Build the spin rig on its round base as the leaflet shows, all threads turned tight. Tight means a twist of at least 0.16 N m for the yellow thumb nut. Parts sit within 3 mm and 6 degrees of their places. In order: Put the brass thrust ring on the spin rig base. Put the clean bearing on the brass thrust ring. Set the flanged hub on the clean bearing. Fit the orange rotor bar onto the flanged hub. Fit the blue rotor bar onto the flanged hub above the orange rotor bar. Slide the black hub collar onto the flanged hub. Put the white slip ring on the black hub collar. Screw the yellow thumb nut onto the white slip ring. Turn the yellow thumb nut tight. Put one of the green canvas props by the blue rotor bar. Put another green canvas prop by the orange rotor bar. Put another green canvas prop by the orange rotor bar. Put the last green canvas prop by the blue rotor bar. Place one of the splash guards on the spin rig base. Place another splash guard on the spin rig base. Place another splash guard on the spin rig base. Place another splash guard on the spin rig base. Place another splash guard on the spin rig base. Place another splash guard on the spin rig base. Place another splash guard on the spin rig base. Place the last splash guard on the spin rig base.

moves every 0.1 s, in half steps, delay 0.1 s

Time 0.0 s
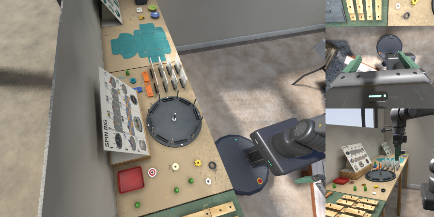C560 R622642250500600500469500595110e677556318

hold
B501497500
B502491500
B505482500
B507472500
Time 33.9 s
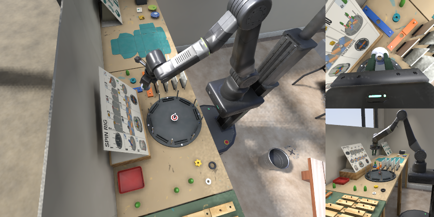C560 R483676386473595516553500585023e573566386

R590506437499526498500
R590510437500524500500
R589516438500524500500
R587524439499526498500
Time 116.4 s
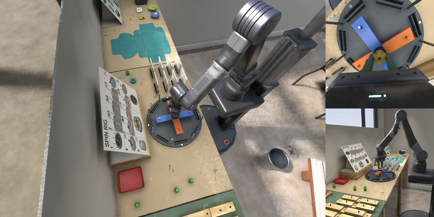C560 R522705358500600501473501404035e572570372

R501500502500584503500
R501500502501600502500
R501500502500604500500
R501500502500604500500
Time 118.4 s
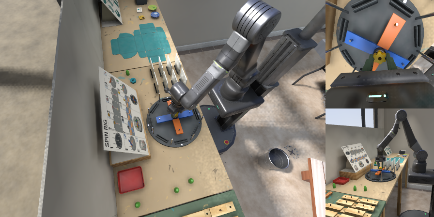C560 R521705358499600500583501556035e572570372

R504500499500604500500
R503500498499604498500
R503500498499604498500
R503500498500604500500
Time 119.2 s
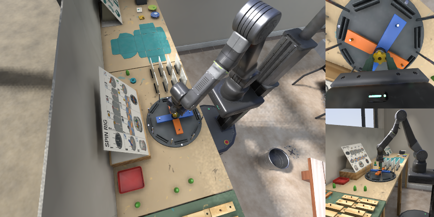C560 R521705358499600501571501430035e572570372

hold
R502500499500500500512
hold
hold
hold
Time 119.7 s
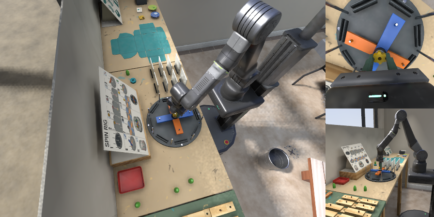C560 R521705358499600501571501429035e572570372

hold
R503498500
R503498500500476500500
R501498502500432500500
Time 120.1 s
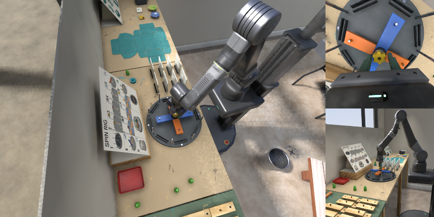C560 R522705358500600501573501431047e572570372

R501498502499404498500
R501498502499396498500
R501500502498396501500
R503500500498396501500
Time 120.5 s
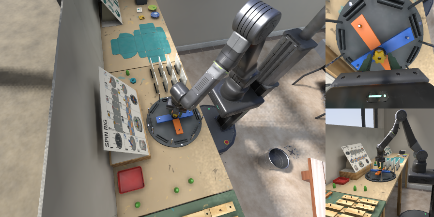C560 R521705358500600500600500497047e572570372

R503498500500396500500
R501498502500396500500
R501498502500396500500
R501500502500396500500
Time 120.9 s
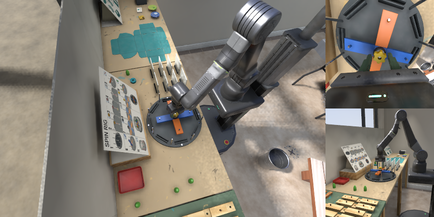C560 R522705358500600499572501570047e572570372

R501500502500396500500
R501498502500396500500
R503498500500396500500
R503498500500396500500
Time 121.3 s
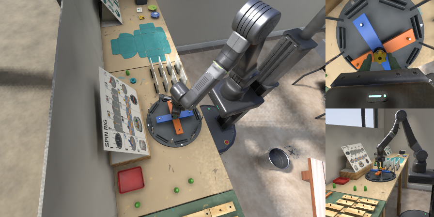C560 R522705358500600499500501600047e572570372

R501500502500396500500
R501500502500396500500
R501498502500396500500
R501498502500396500500
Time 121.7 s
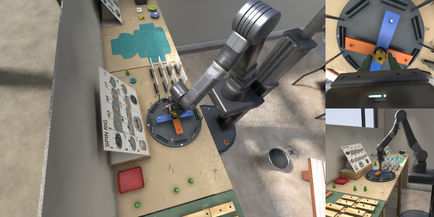C560 R522705358501600500428501569047e572570372

R501498502500396500500
R501500502500396500500
R503500500500396500500
R503498500500396500500
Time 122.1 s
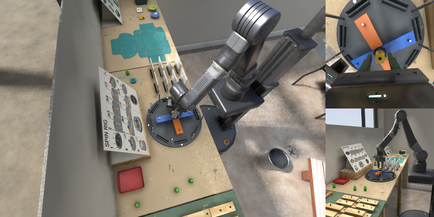C560 R522705358501600500400501496047e572570372

R501498502498396501500
R500500500498396501500
R501500502500396500500
R501498502500396500500
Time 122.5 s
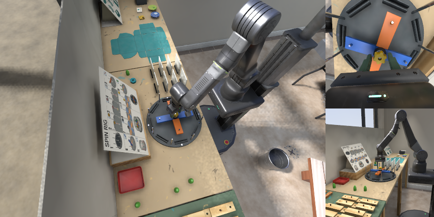C560 R522705358500600500434500425047e572570372

R501498502500420500500
R503498500500464500500
R503500500500492500500
hold
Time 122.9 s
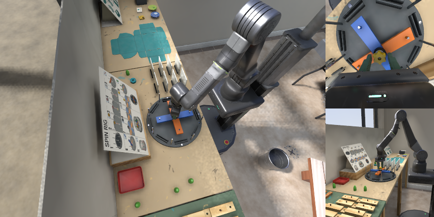C560 R522705358500600501475501403047e572570372

R501498502498500501476
R501498502
hold
hold
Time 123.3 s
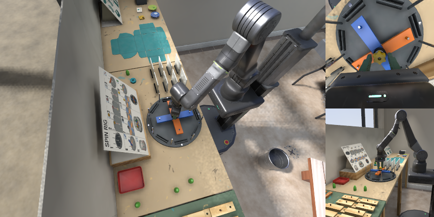C560 R522705358500600500475500403047e572570372

hold
hold
R500498500500524500500
R500498500500566500500
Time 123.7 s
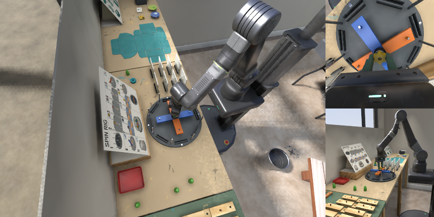C560 R522705358500600500472500404035e572570372

R501498502500594500500
R501498502500600500500
R503498500500602500500
R503498500500602500500
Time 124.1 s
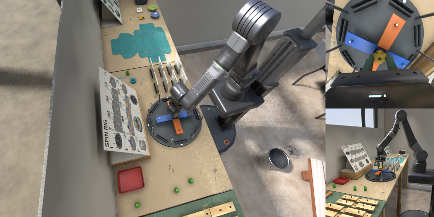C560 R521705358500600500417500444035e572570372

R503498500500602500500
R503498500500602500500
R504498502500602500500
R504498502500602500500
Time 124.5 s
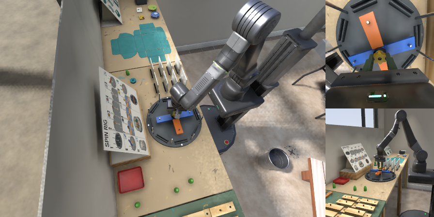C560 R521705358500600500402500519035e572570372

R504498502500602500500
R504498502500602500500
R506498501500602500500
R506498501500602500500
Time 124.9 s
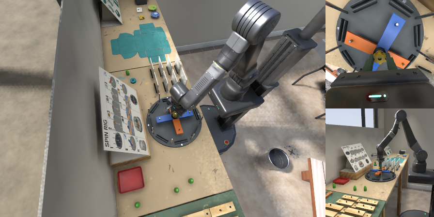C560 R521705358500600500445500583035e572570372

R506498501500602500500
R506500501500602500500
R504500499500602500500
R504500499500602500500
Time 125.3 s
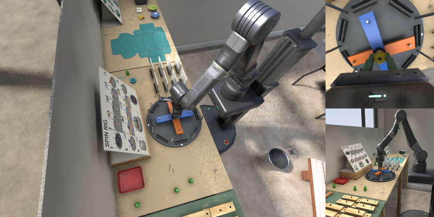C560 R521705358500600500520500598035e572570372

R504500499500602500500
R506500498500602500500
R506500498500602500500
R503500498500602500500
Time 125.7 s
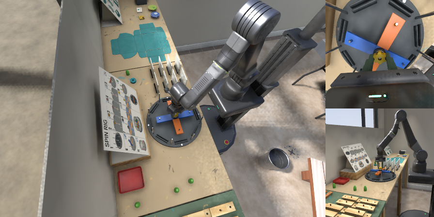C560 R521705359500600500583500555035e572570372

R503498498500578500500
R503498498500536500500
hold
hold
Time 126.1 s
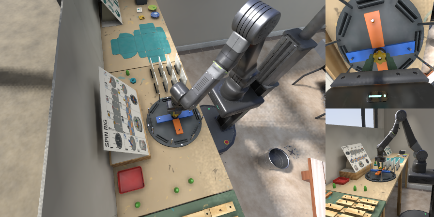C560 R521705359500600500599500513035e572570372

R503498498500518500500
R503498498500538500500
R503498498500544500500
R503498498500544500500
